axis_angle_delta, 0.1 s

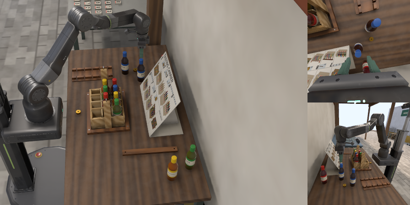R 658 314 216, -1 0 -100, 11 99 0, 50. Base. Camera 438 -1366 1500, 13 69 -71, 99 -14 4

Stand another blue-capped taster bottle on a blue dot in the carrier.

position: 0.0 0.0 -0.5; rotation: 0.62 -0.65 -0.44 0.3
base: 0.0 0.0 0.0
